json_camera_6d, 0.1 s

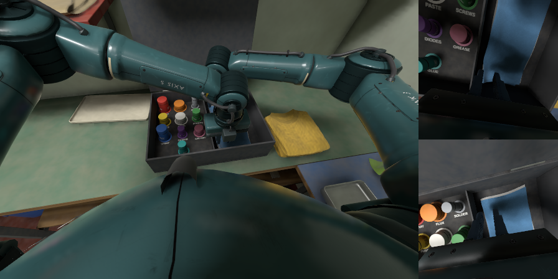R 17 -140 581, -3 25 97, 99 -15 7, 22. L 44 -1 479, 0 43 90, 99 -14 6, 22. Base. Head -8 55. Camera 459, 0 -57 -82
{"right": {"position": [0.017, -0.140, 0.581], "rotation": [-0.159, -0.958, 0.240, 0.987, -0.147, 0.066], "gripper": 0.022}, "left": {"position": [0.044, -0.001, 0.479], "rotation": [-0.156, -0.891, 0.426, 0.988, -0.141, 0.065], "gripper": 0.022}, "base": [0.000, 0.000, 0.000], "head": [-0.141, 0.959]}

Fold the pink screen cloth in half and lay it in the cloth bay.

{"right": {"position": [0.015, -0.151, 0.563], "rotation": [-0.152, -0.958, 0.242, 0.987, -0.136, 0.082], "gripper": 0.022}, "left": {"position": [0.042, -0.012, 0.461], "rotation": [-0.154, -0.890, 0.429, 0.988, -0.134, 0.076], "gripper": 0.022}, "base": [0.000, 0.000, 0.000], "head": [-0.143, 0.957]}
